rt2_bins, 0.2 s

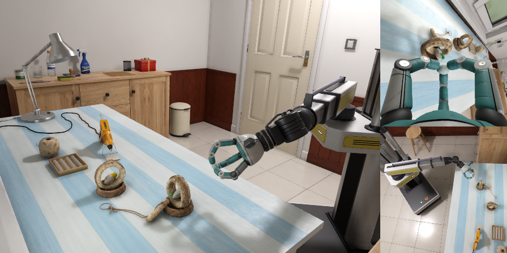R 608 591 127, 85 19 -48, 38 -86 33, 17, tips 0 -17 132, 14 8 132, -14 8 132. Camera 615 1309 498, 8 -94 -33, -99 -10 4

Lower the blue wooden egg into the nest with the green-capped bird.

0 134 128 134 130 121 122 252 128 128 128 128 128 128 128 128 128
